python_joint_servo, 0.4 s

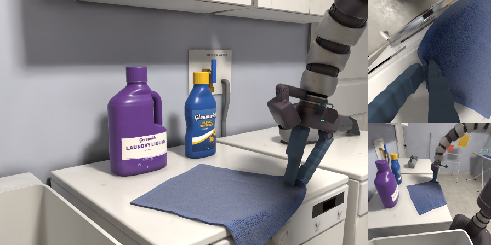R joints -25 20 8 17 7 17 -15, 572 246 864, -9 23 -97, -36 90 25, 13. Torso joints 240. Camera -272 417 1156, 98 10 -18, 10 -99 -1
arm.servo_j([-0.445, 0.350, 0.147, 0.305, 0.129, 0.300, -0.269])
arm.gripper.move(0.013)
torso.move(0.240)

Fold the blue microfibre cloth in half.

arm.servo_j([-0.452, 0.358, 0.189, 0.296, 0.155, 0.314, -0.351])
arm.gripper.move(0.000)
